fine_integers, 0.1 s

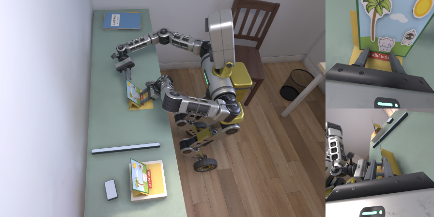R 545 -142 117, -12 97 -23, 85 -1 -52, 19. L 467 -61 20, 71 -1 -70, -1 -100 0, 56. Base. Camera 506 768 1142, -12 -54 -83, -99 13 6
54536,-14189,11745,-15571,-9907,-6222,1943,46665,-6149,1989,28956,-186,12082,5615,0,0,0

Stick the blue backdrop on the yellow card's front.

54256,-15754,11361,-15854,-10319,-5835,1543,46643,-6135,1713,29008,-203,11988,5619,0,0,-3
